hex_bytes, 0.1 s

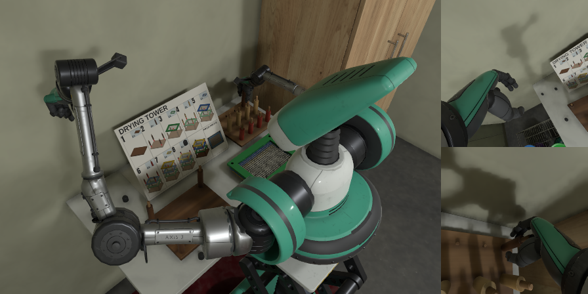R 129 1072 1386, -2 100 0, -36 -1 93, 36, tips 15 21 124, 24 72 126, 6 73 125, -10 40 66, -22 39 60. L -324 591 662, -1 100 -1, 70 0 -71, 48, tips 15 -16 124, 24 -78 125, 7 -78 125, -10 -40 66, -22 -39 60. Base. Camera 1139, 1 71 70, 100 -2 0

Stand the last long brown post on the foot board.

8027FF8058008008009F1800800800800800800800800800800800800800800800800800800800800800807800800800800800800800800800800800800800800800800800800
